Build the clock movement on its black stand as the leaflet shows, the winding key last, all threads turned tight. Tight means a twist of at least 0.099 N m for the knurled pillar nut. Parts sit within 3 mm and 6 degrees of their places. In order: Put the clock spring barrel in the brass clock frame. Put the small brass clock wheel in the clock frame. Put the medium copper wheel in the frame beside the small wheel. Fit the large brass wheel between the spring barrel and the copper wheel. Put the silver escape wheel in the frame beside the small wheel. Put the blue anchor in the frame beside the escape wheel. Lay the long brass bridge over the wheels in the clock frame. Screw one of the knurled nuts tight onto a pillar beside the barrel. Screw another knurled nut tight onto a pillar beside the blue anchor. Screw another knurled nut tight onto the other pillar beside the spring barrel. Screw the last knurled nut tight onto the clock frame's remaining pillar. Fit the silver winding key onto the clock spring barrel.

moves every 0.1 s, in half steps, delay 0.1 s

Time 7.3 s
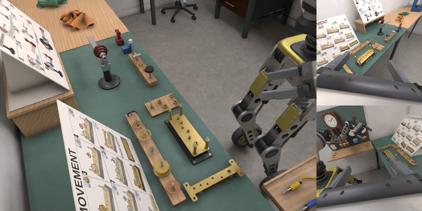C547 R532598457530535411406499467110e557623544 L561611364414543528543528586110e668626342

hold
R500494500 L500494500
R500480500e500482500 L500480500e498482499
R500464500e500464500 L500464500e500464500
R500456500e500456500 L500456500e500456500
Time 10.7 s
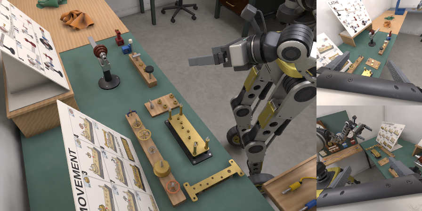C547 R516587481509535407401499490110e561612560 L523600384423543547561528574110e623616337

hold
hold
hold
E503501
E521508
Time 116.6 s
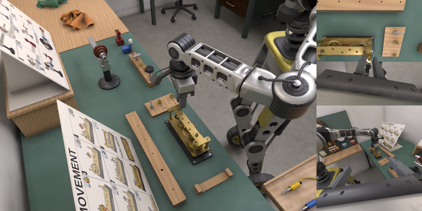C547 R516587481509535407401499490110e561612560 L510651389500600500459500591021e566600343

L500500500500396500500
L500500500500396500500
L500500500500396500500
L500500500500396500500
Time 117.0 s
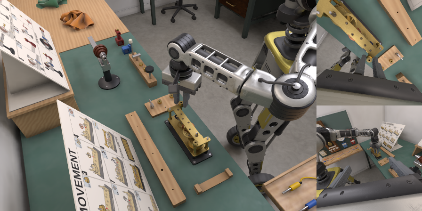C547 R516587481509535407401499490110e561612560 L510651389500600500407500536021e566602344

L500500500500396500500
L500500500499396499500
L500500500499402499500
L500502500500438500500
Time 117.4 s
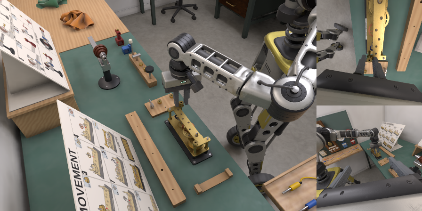C547 R516587481509535407401499490110e561612560 L510651389500600500405500469021e567604345

hold
hold
L500500500500500500500
hold
L500500500500500500479
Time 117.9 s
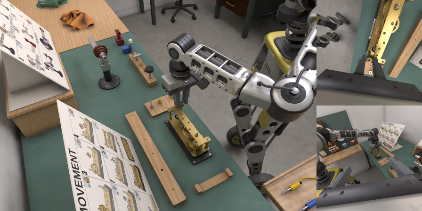C547 R516587481509535407401499490110e561612560 L510651389500600500412500452021e567605345

hold
hold
hold
L500500500500508500500
L500500500500544500500
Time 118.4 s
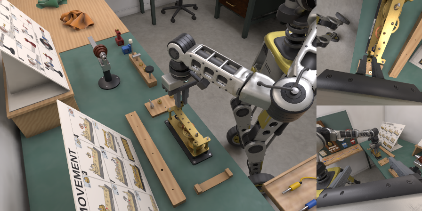C547 R516587481509535407401499490110e561612560 L510651389500600500412500453015e567605345

L500500500500582500500
L500500500500600500500
L500500500500604500500
L500500500500604500500
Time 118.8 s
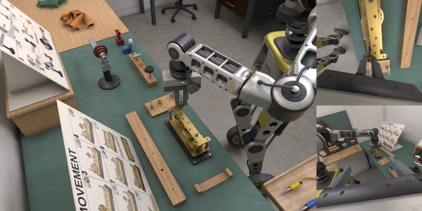C547 R516587481509535407401499490110e561612560 L510651389500600500400500502015e567604345

L500500500500604500500
L500500500500604500500
L500500500500606500500
L500500500500606500500
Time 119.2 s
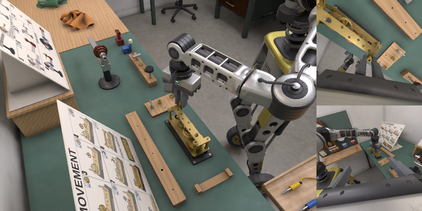C547 R516587481509535407401499490110e561612560 L510651389500600500430500572015e566602344

L500500500500604500500
L500500500500604500500
L500500500501604499500
L500500500500604500500
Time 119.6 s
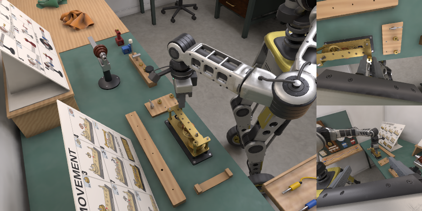C547 R516587481509535407401499490110e561612560 L510652389500600500512500599015e566599343

L500500500500604500500
L500500500500604500500
L500500500500604500500
L500500500500604500500
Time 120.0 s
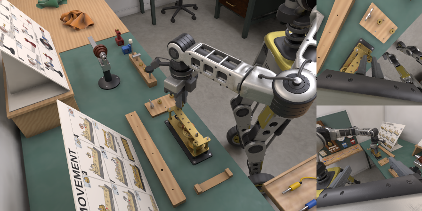C547 R516587481509535407401499490110e561612560 L510652389500600500572500570015e566598343

L500500500500604500500e497486497
L500500500500606500500
L500500500500606500500
L500500500500604500500
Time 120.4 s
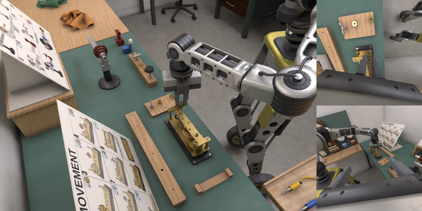C547 R516587481509535407401499490110e561612560 L510652389500600500599500488015e565595342

L500500500500604500500
L500500500500604500500
L500500500500604500500
L500500500500604500500
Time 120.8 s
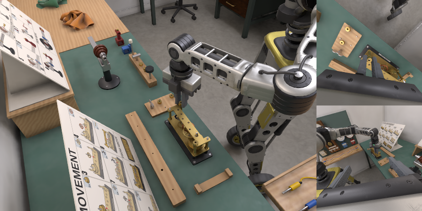C547 R516587481509535407401499490110e561612560 L510652389500600500562500422015e565594342

L500500500500604500500
L500500500500604500500
L500500500500598500500
L500500500500562500500
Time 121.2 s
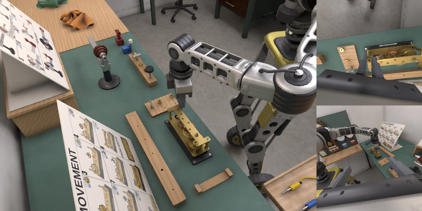C547 R516587481509535407401499490110e561612560 L510652389500600500489500401015e565593342

hold
hold
hold
L500500500500500500510
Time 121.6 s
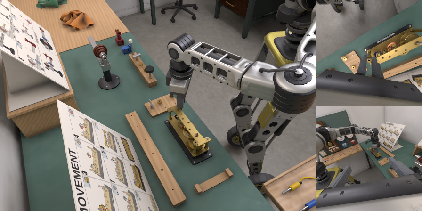C547 R516587481509535407401499490110e561612560 L510652389500600500472500404015e565593342

L500500500500500500506
hold
hold
L500500500500476500500
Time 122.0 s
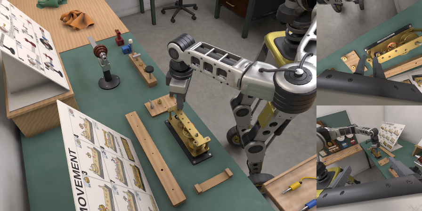C547 R516587481509535407401499490110e561612560 L510652389500600500471500404021e565593342

L500500500499436499500
L500500500499406499500
L500500500500396500500
L500500500500396500500
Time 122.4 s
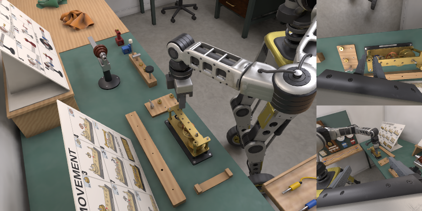C547 R516587481509535407401499490110e561612560 L510652389500600500532500405021e565594342

L500500500500396500500e500498500
L500500500499396501500
L500498500499396501500
L500500500500396500500
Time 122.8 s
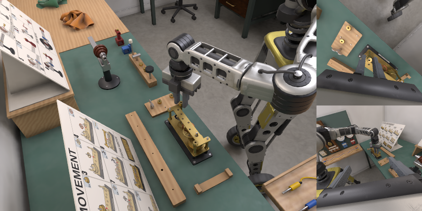C547 R516587481509535407401499490110e561612560 L510651389500600500589500455021e565595342

L500500500500396500500
L500500500500396500500
L500500500500396500500
L500500500500396500500
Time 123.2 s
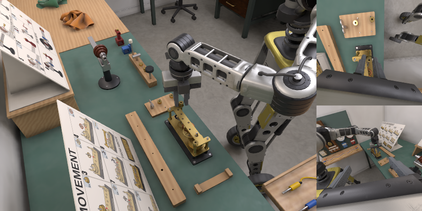C547 R516587481509535407401499490110e561612560 L510651389500600500595500531021e565596343

L500500500499396501500
L500500500499396501500
L500500500500396500500
L500502500500394500500
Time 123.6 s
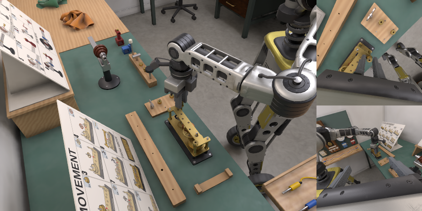C547 R516587481509535407401499490110e561612560 L510651389500600500554500584021e566598343

L500500500500394500500
L500500500500396500500
L500500500500396500500
L500500500500420500500
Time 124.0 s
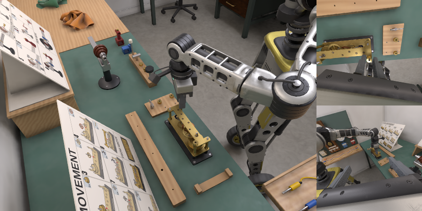C547 R516587481509535407401499490110e561612560 L510652389500600500468500595021e566600344

L500500500500462500500
L500500500500490500500
hold
hold
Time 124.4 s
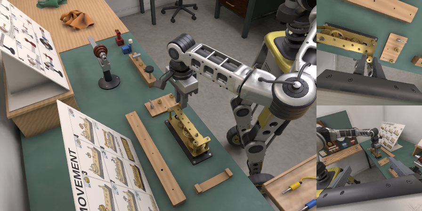C547 R516587481509535407401499490110e561612560 L510651389500600500452500588021e566601344

L500500500500500500479
hold
hold
hold
L500500500500524500500
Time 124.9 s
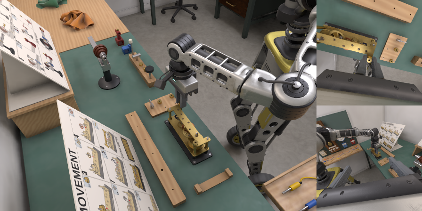C547 R516587481509535407401499490110e561612560 L510651389500600500452500588015e566601344

L500500500500568500500
L500500500500596500500
L500500500500604500500
L500500500500606500500
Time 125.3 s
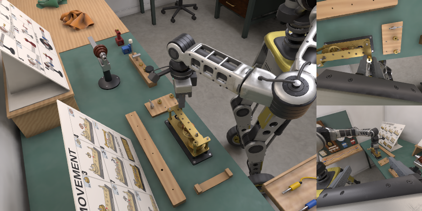C547 R516587481509535407401499490110e561612560 L510651389500600500503500600015e566600344

L500500500500608500500
L500500500500608500500e499486496
L500500500500606500500
L500500500500606500500
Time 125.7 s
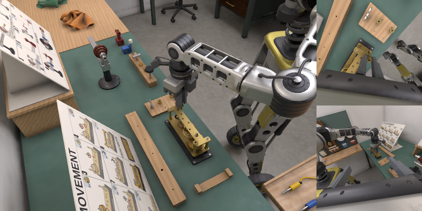C547 R516587481509535407401499490110e561612560 L510652390500600500580500560015e565597343

L500500500500606500500
L500500500500606500500
L500500500500608500500
L500500500500608500500
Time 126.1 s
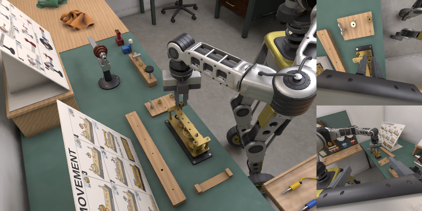C547 R516587481509535407401499490110e561612560 L510652390500600500599500484015e565596343

L500500500500606500500
L500500500501606499500
L500500500501608499500
L500500500500584500500
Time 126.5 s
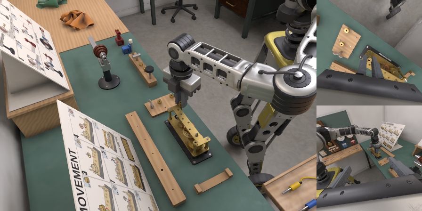C547 R516587481509535407401499490110e561612560 L510652390500600500557500418014e565594342

L500500500500542500500
hold
hold
hold
L500500500500506500500
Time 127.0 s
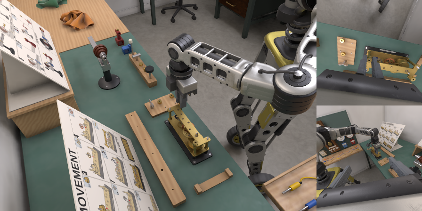C547 R516587481509535407401499490110e561612560 L510652389500600500541500409015e565594342

L500500500500540500500
L500500500500568500500
L500500500500552500500
hold
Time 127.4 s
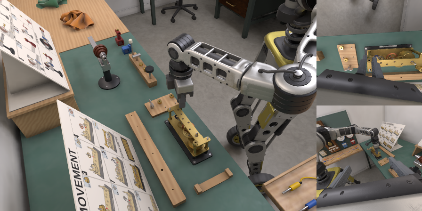C547 R516587481509535407401499490110e561612560 L510652389500600500509500400014e565594342

hold
hold
hold
L500500500500506500500
L500500500500538500500
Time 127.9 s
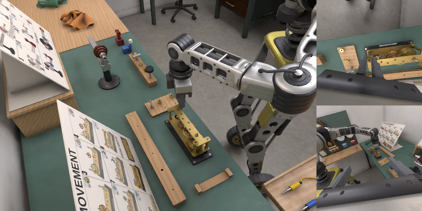C547 R516587481509535407401499490110e561612560 L510652389500600500506500400014e565594342

L500500500500566500500
L500500500500550500500
L500500500500520500500
hold
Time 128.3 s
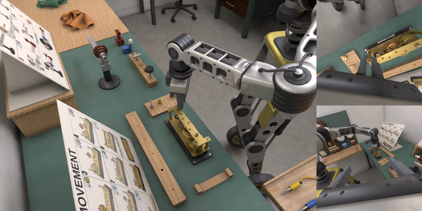C547 R516587481509535407401499490110e561612560 L510652389500600500474500403014e565593342

hold
L500500500500502500510
L500500500500502500507
hold
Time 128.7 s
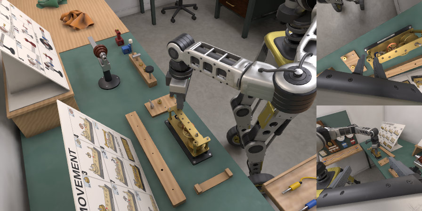C547 R516587481509535407401499490110e561612560 L510652389500600500473500404021e565593342

hold
L500500500500476500500
L500500500500434500500
L500500500500406500500e500500500
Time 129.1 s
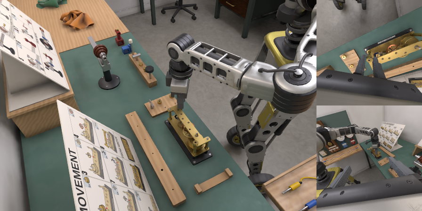C547 R516587481509535407401499490110e561612560 L510652389500600500487500401021e565593342

L500500500500398500500
L500500500500396500500
L500500500500396500500
L500500500499396501500
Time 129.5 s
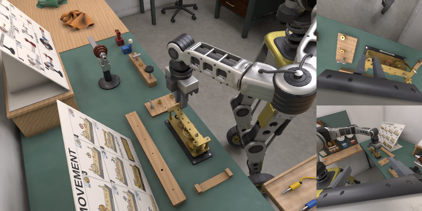C547 R516587481509535407401499490110e561612560 L510652389500600500559500419021e565594342

L500500500499396501500
L500500500500396500500
L500500500500396500500
L500502500500396500500
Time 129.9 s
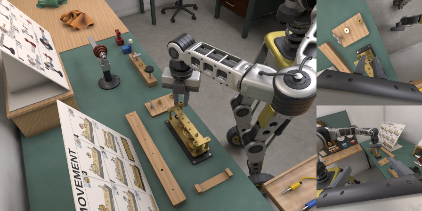C547 R516587481509535407401499490110e561612560 L510652389500600500600500494021e565596343

L499500501500396500500
L500500500500418500500
L500500500500460500500
hold
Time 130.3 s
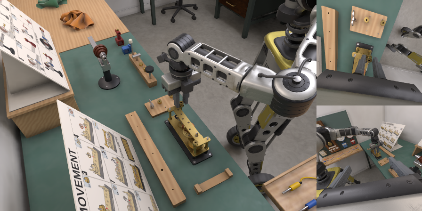C547 R516587481509535407401499490110e561612560 L510652389500600500588500548021e565597343

hold
L500500500500500500479
hold
hold
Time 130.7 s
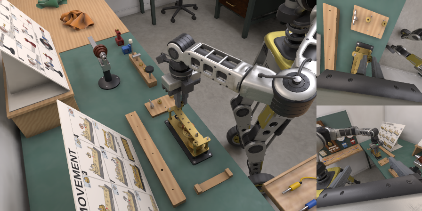C547 R516587481509535407401499490110e561612560 L510652389500600500587500549014e565597343

hold
L500500500500508500500
L500500500500540500500
L500500500500568500500
L500500500500552500500
